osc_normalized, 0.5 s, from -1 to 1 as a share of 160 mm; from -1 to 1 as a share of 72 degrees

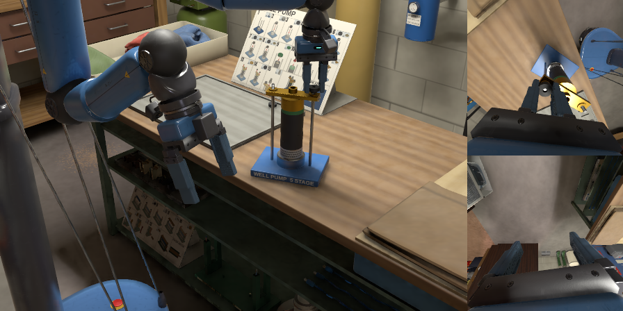R 293 -495 287, 24 -27 -93, 75 66 0, 94. L 636 -63 247, 1 0 -100, -98 19 0, 26. Base. Camera 156 -1302 794, 19 85 -49, 97 -23 -2

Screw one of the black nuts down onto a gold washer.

[0.000, 0.000, 0.000, 0.000, 0.000, 0.000, -1.00, 0.002, -0.005, -0.001, 0.003, 0.001, -0.827, 0.60, 0.000, 0.000, 0.000]
